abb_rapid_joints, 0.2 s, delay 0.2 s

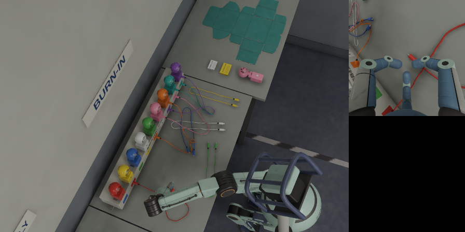R joints -40 46 43 -36 107 -46, 514 258 47, -4 -61 -79, 7 79 -61, 24, tips 0 -20 132, 17 10 132, -17 9 133. Torso joints 53. Base. Camera 211 709 1868, 22 -42 -88, -92 -40 -4
MoveAbsJ [-39.8,46.0,42.7,-36.1,106.7,-46.5], vmax, fine, tool0;
g_MoveTo 23.7;
Set_thumb [0.0,-19.8,132.1];
Set_index [17.4,9.9,132.4];
Set_middle [-17.4,9.4,132.8];
Set_torso [53.0];
Set_base [0.0,0.0,0.0];

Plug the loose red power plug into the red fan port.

MoveAbsJ [-40.0,48.8,40.0,-34.8,107.9,-45.7], vmax, fine, tool0;
g_MoveTo 23.8;
Set_thumb [0.0,-19.0,132.3];
Set_index [16.9,9.8,132.2];
Set_middle [-17.3,9.3,132.7];
Set_base [-0.1,0.0,0.0];
